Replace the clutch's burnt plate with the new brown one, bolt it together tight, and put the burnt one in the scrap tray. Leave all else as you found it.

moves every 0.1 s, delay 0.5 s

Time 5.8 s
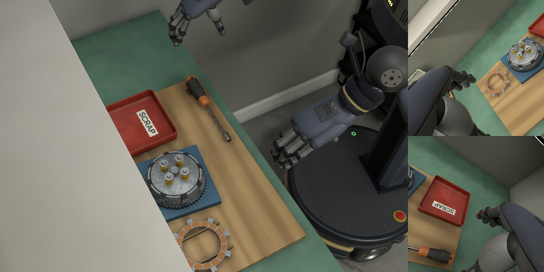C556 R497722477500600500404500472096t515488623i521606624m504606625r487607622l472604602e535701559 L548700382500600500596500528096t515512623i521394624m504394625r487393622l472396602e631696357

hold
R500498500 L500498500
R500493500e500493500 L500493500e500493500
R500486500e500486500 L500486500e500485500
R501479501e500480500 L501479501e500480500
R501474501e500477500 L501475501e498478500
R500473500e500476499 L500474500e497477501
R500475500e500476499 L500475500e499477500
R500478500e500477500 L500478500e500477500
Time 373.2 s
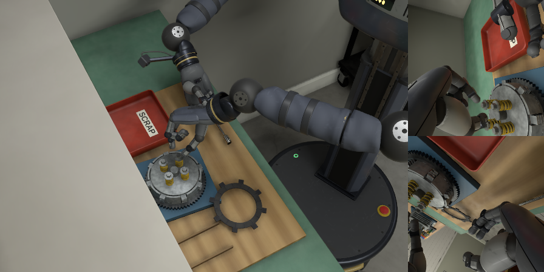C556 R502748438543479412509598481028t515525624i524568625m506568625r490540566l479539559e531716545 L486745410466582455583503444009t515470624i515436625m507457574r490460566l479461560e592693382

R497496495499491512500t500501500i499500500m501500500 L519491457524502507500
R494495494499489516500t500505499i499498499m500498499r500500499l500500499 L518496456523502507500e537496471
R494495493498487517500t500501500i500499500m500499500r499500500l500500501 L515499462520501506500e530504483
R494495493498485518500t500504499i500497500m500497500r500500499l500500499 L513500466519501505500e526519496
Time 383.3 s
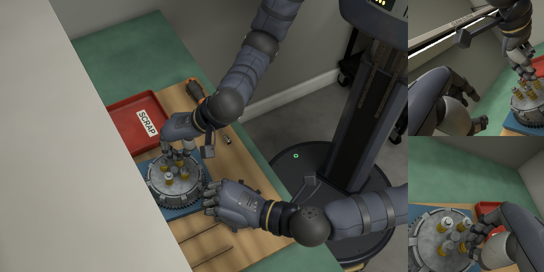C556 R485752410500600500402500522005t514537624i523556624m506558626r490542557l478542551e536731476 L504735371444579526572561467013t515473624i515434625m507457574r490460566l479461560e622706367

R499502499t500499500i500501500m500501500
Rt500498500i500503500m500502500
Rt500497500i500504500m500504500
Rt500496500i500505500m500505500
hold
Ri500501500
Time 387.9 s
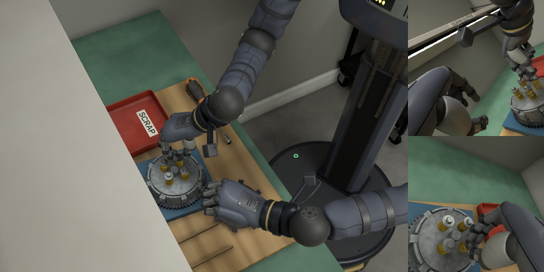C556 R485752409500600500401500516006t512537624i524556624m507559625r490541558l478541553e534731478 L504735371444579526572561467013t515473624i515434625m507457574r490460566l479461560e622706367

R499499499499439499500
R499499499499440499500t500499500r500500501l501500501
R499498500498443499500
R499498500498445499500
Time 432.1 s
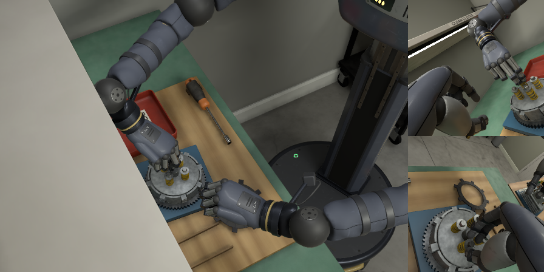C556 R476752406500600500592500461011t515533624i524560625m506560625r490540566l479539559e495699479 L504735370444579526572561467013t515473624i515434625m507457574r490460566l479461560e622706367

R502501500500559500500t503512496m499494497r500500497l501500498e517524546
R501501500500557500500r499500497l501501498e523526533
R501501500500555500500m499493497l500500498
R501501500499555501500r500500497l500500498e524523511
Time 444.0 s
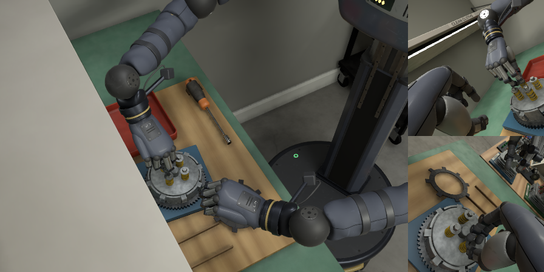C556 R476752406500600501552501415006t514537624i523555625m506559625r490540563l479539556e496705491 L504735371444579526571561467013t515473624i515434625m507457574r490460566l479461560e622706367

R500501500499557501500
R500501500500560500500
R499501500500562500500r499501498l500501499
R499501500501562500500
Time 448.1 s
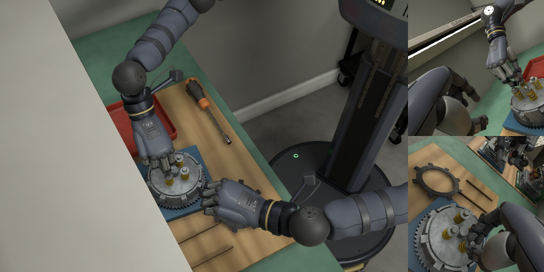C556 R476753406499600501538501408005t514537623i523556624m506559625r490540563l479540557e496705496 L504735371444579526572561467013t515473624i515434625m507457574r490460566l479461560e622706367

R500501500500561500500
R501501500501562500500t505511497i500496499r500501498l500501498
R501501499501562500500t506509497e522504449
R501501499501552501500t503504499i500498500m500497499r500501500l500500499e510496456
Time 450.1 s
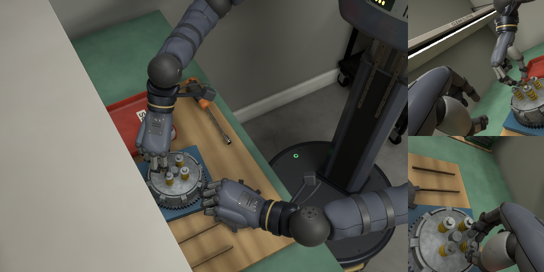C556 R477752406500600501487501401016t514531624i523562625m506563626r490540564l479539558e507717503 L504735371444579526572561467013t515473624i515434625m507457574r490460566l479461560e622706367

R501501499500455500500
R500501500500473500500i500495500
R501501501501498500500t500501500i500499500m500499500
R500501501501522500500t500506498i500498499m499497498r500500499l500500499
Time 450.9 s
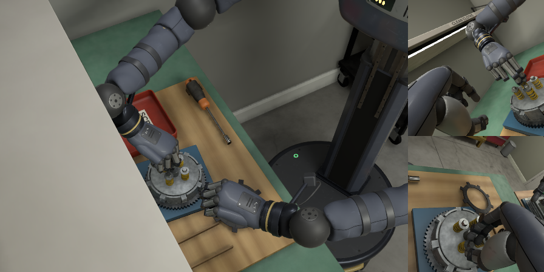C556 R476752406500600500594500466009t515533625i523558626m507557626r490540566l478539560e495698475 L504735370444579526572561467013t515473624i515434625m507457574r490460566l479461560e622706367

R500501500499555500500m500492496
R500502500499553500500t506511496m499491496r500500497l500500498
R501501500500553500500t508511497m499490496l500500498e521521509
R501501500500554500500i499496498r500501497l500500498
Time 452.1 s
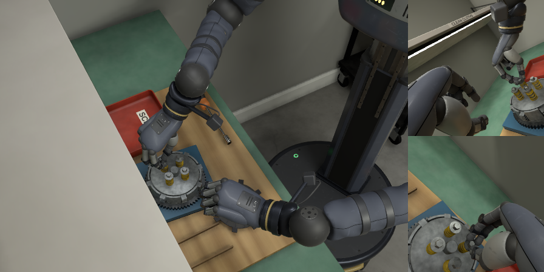C556 R476753406500600499415500448002t510539622i524555624m506557625r490541557l478541552e514723498 L504735371444579526572561467013t515473624i515434625m507457574r490460566l479461560e622706367

hold
hold
hold
R500500499500500500500t509505499i498497499
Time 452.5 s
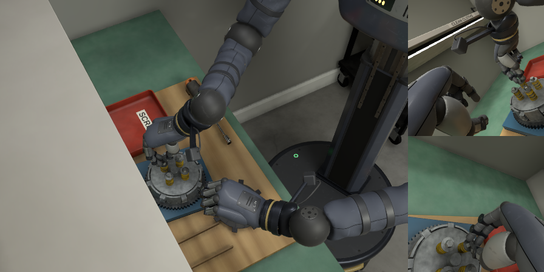C556 R476752406500600500401500516000t508541622i524555624m506556625r490542556l478542551e525727478 L504735371444579526572561467013t515473624i515434625m507457574r490460566l479461560e622706367

hold
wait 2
Rm500495497
R501500498t508500500i500501500m500499498r500498502l500499501
R502501497t508493502i500506501m500505500r500499504l501498506
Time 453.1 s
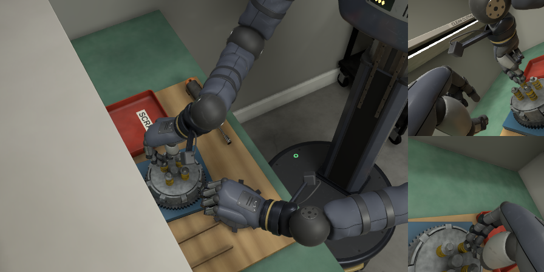C556 R476752406500600500403500523000t507541622i523555624m506556625r490543556l478542551e526727475 L504735371444579526572561467013t515473624i515434625m507457574r490460566l479461560e622706367

Rt508489503i500509501m500508500r500499506l501497507
Rt508488503i501509501m500508500r500499505l501498507
Rt504492501i501507500m500504500
Rt501497500i500502500r500500502
Rr500500502
R500498501t499501500i500499500r500500502
R500497500i500499500r500500502
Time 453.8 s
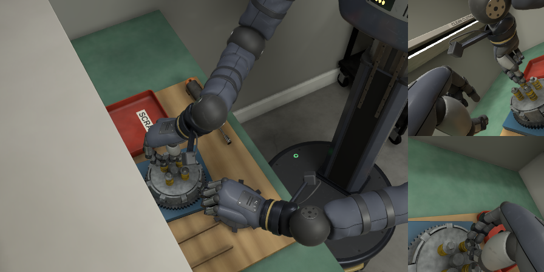C556 R477753406500600500403500523013t514534624i523561625m506562625r490541561l478539556e526727474 L504735371444579526572561467013t515473624i515434625m507457574r490460566l479461560e622706367

R500495500500499500500
R501492499500493500500r500499501
R501490498500483500500
R501494497500467500500
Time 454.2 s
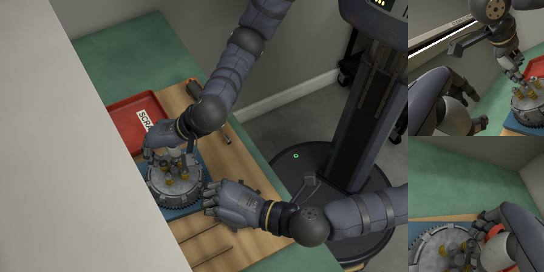C556 R476753406500600500403500523020t516529624i524565625m506564625r490541564l479539559e526727474 L504735371444579526572561467013t515473624i515434625m507457574r490460566l479461560e622706367

R501498496500454500500
R502500496500448500500e476493542
R503500495500447500500
R503500494500447499500
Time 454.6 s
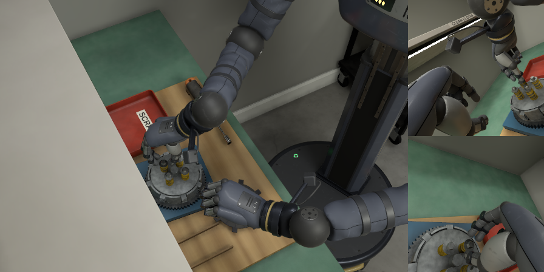C556 R477750405500600500401500516019t515530624i524564625m506564625r490540566l479539559e525726475 L504735371444579526572561467013t515473624i515434625m507457574r490460566l479461560e622706367

R503500494500446499500
R502499494499446499500
R502499494499447499500
R502500494499447499500
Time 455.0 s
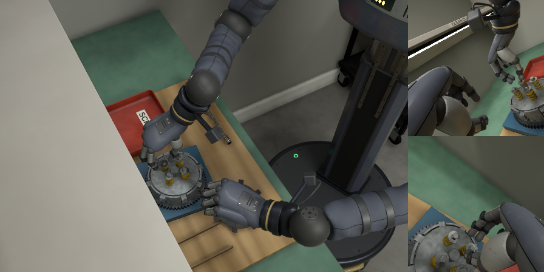C556 R477749404500600501412500452019t515530624i524564625m506564625r490540566l479539559e518726488 L504735371444579526571561467013t515473624i515434625m507457574r490460566l479461560e622706367

R502500494499447499500
R502500494499447499500
R502500494499447499500
R502499494499448500500
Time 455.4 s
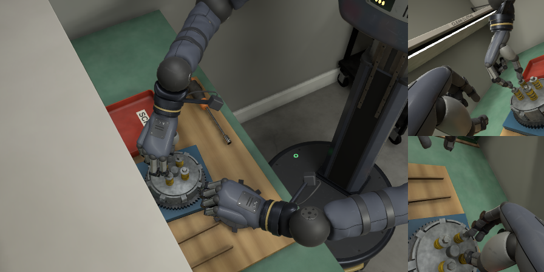C556 R478749401500600501472501404019t515530624i524564625m506564625r490540566l479539559e507717499 L504735371444579526572561467013t515473624i515434625m507457574r490460566l479461560e622706367

R502500494499453500500
R502505496500469500500
R501509498500485500500t500505500i500496500m500495500
R500507501500495501500
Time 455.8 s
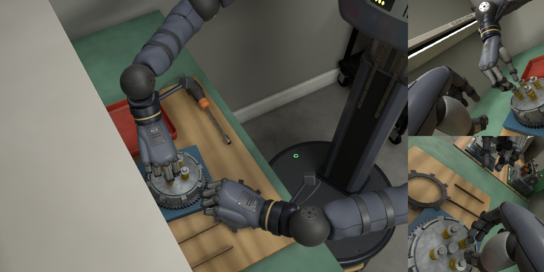C556 R479749399500600501547501412019t515530624i524564625m506564625r490540566l479539559e498708492 L504735371444579526572561467013t515473624i515434625m507457574r490460566l479461560e622706367

Rt500505500i500496500m500495500
R500501501500500500500t500505500i500496500m500495500
Rt500501500i500499500m499500500
Rt501507498i500497499m500497499r500500499
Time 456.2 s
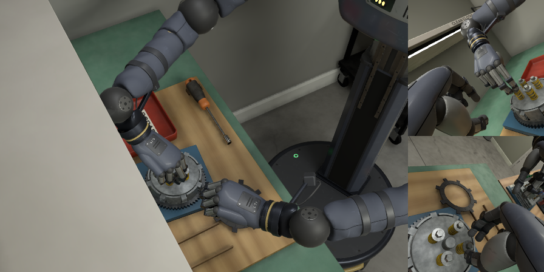C556 R480751397500600500587500450019t515530624i524564625m506564625r490540566l479539559e497700473 L504735370444579526572561467013t515473624i515434625m507457574r490460566l479461560e622706367

Rt502513496i499495499m500494498r500500497l501501498
Rt502517495i499493498m500492497
R501501500500507500500r500500497l501500497
R501501500501529500500r500500497l501500497
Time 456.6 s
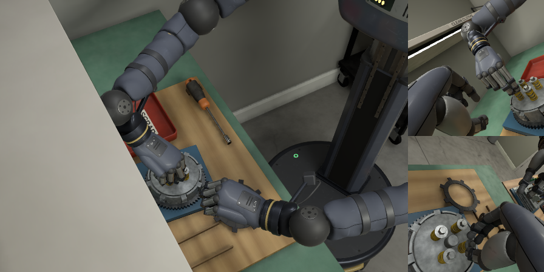C556 R480752397500600500588500452009t514534625i524558625m506558626r490540566l479539559e497700471 L504735371444579526572561467013t515473624i515434625m507457574r490460566l479461560e622706367

R500502500500550500500t502515495
R501502500500559500500r500500497l500500498e511529551
R502501500500559500500t502514495r500501497l500500498e526537536
R501502500500557500500e534538522
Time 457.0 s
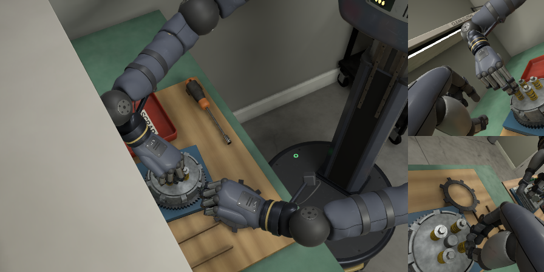C556 R480752397500600500587500451005t515536624i523555625m507558626r490540563l479539558e497700471 L504735371444579526572561467013t515473624i515434625m507457574r490460566l479461560e622706367

R501502500499557500500i499497499r500501498l500501498
R501502500500559500500
R501502500500560500500e537526486
R501502500500561500500i499496498r500501499l500501499
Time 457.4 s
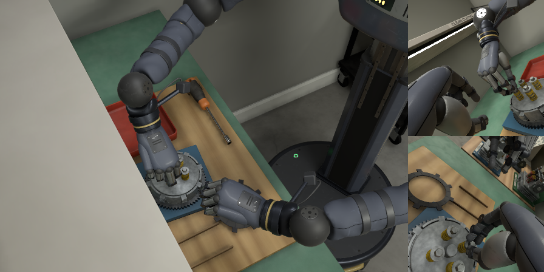C556 R480752397500600501536501407005t514537624i523555624m507558626r490540560l479539554e499708487 L504735371444579526572561467013t515473624i515434625m507457574r490460566l479461560e622706367

R501502500500562500500
R501502499500561500500e520503460
R501502499500559500500t502511497m499493497r500501499l500501499e504492460
R500501500500550500500t501505499i500498500m500496499
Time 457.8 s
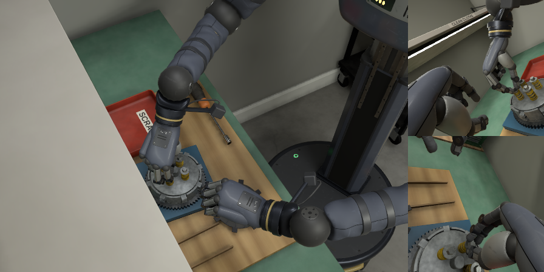C556 R480752397500600500455500411005t515537624i523555625m506559626r490541558l479540552e512721493 L504735371444579526572561467013t515473624i515434625m507457574r490460566l479461560e622706367

R500501500500537500500t500499500i500501500m500501500r500499500l500499500
R501500500501512500500t500498500i500502500m500502500r500499501l500499501
R501499500501487500500t500497500i500504500m500503500
R499498501500465500500t501496500i500504500m500504500e483503534
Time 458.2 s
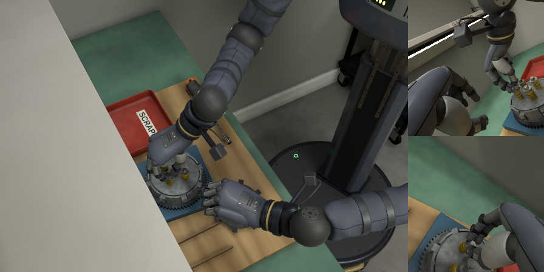C556 R480752397500600500403500477005t515537624i523556624m506559626r490542557l478541552e526728479 L504735371444579526571562467013t515473624i515434625m507457574r490460566l479461560e622706367

R499499501499449499500i500502500
R499500501500441499500t500497500i500502500m500501500r500500502l501500502
R500499500499439500500t500498500r500498503l500500503
R500499500499440500500i500502500r500499505l501499503
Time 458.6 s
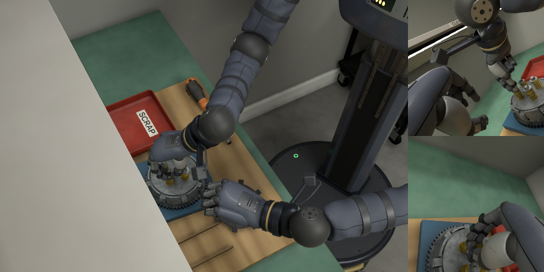C556 R480752397500600501401500513008t514536624i523557625m506561626r490541557l478541552e528725468 L504735370444579526571562467013t515473624i515434625m507457574r490460566l479461560e622706367

R500499500499441499500i500502501m500499499l500500502
R499498500499443499500l501498503
R499498500499446499500r500500502l501498503
R499499500499447499500r500500502l501499503
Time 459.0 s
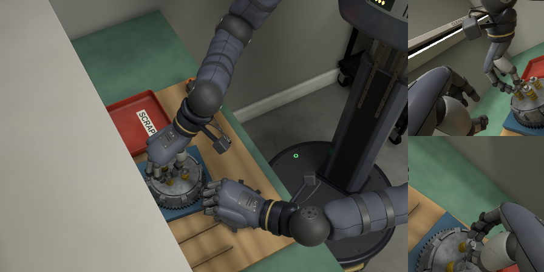C556 R480752397500600501418501443015t515532624i523560625m506564626r490541558l478541553e519725484 L504735371444579526572561467013t515473624i515434625m507457574r490460566l479461560e622706367

R499499500499446499500r500500502
R499499499499444499500r500500502
R500499499499442499500l500500501
R500499499499444500500t500504500i500495500m500496500
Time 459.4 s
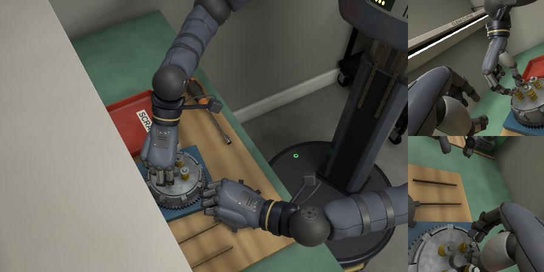C556 R480751397500600501489501401016t515531624i524563625m506563625r490540563l479539557e505716495 L504735371444579526572561467013t515473624i515434625m507457574r490460566l479461560e622706367

R500500499499454500500
R501501500500472500500t500504500i500494500m500496500
R501501501501498500500t500502500m500496500
R500502501501523500500t500504499i500498499m500499500
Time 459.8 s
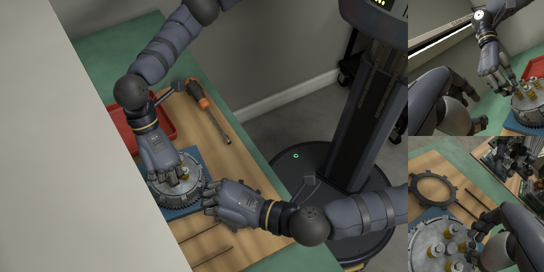C556 R480752397500600501563501423016t515531624i524563626m506563625r491540565l479539559e498707485 L504735371444579526572561467013t515473624i515434625m507457574r490460566l479461560e622706367

R499502501500543501500t501509497i499497498m500498498r500501498l500501498
R499502501500555501500t502514495i499495497m500496497r500500497l501500497e501526559
R501501501500559500500i499495498l501500497e509528554
R502501500499559499500m499494497r500500497l501500497e524535539
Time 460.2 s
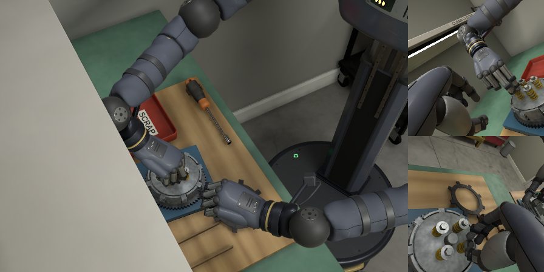C556 R480752396500600500594500466009t515533625i524557626m506558625r491540566l479539559e498697466 L504735370444579526572561467013t515473624i515434625m507457574r490460566l479461560e622706367

R502501500499558500500i499495499m499493497r500500497e530535526
R502501500500557500500l500500498
R502501500500557500500r499500497l500500498
R501501500500558501500e534526488
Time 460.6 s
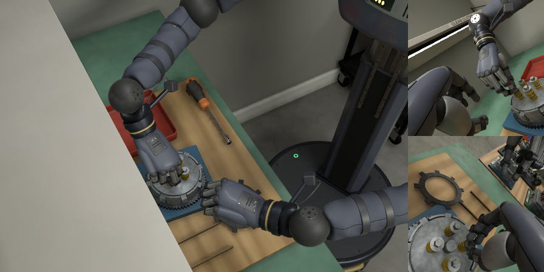C556 R480752397499600501556501417005t513537623i523556624m507559625r491540563l479539557e497705482 L504735371444579526572561467013t515473624i515434625m507457574r490460566l479461560e622706367

R501501499500560501500t505511497i499495498r500501497l500501498
R501501499500562501500
R501501499500562500500e530509456
R501501499500561500500m500493497r499501499l500501499e514496455
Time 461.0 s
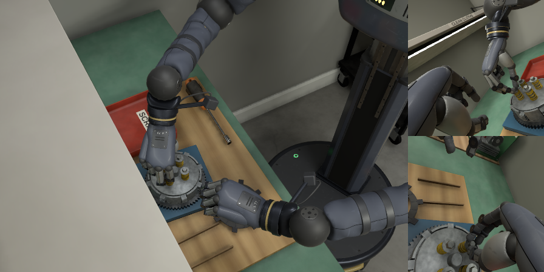C556 R480752397501600501476501403005t513537623i523555625m506558625r491540560l479539554e507717494 L504735371444579526572561467013t515473624i515434625m507457574r490460566l479461560e622706367

R501501499500551501500e506491460
R501501499501538501500
R501501499500522500500r500502499l500501499
hold
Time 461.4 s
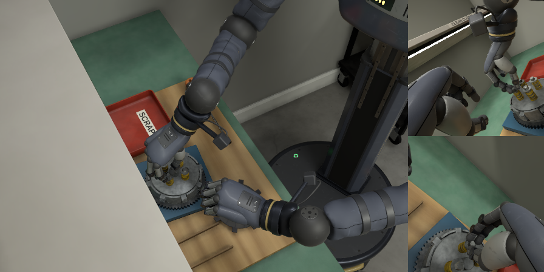C556 R480752397500600500410500456005t513537623i524555625m506558625r491541557l479540552e522727485 L504735371444579526572561467013t515473624i515434625m507457574r490460566l479461560e622706367

hold
R500500500
hold
hold
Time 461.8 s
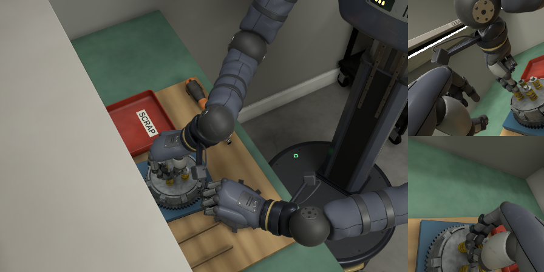C556 R480752397500600500402500520005t513537623i524556625m506558625r490541557l478541551e527725468 L504735371444579526572561467013t515473624i515434625m507457574r490460566l479461560e622706367

hold
R500500500
hold
hold
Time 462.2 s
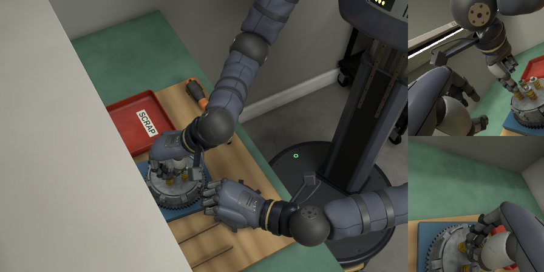C556 R480752397500600500403500523005t514537623i524556625m506558625r490543556l478542551e527724466 L504735371444579526572561467013t515473624i515434625m507457574r490460566l479461560e622706367

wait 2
Rt502506498i499496499m500496498
Rt500501500i500499500m500499500
R500500499t500499500i500502500m500501500
Rt500497500i500503500m500503500
Rt500497500i500504500m500504500
hold
Ri500502500m500502500
Rt501499500i500502500r500499501l500499501
R501499501500495500500
R501498500500484500500t501499500i500502500r500500503l500499501
